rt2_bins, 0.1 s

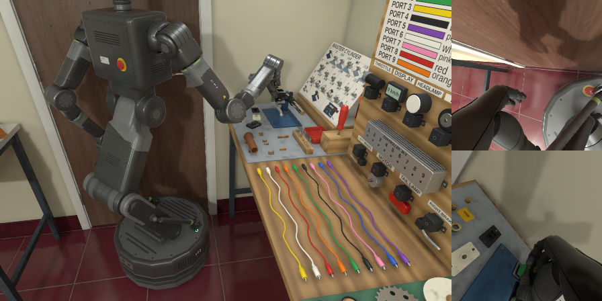R 505 -373 932, 23 -23 -94, 71 70 0, 7, tips 18 31 107, 18 61 108, 6 45 62, -10 42 56, -22 42 51. L -71 258 531, -11 -55 -83, 5 -84 54, 96, tips 15 12 123, 21 -106 124, 4 -106 125, -13 -107 122, -28 -104 102. Base. Camera -747 -974 1484, 69 49 -54, 58 -82 0

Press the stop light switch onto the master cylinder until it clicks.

0 129 128 126 129 130 130 255 128 128 128 128 128 128 128 128 128 128 128 128 128 128 128 128 128 128 128 128 128 0 128 128 128 128 128 128 128 128 128 128 128 128 128 128 128 128 128 128
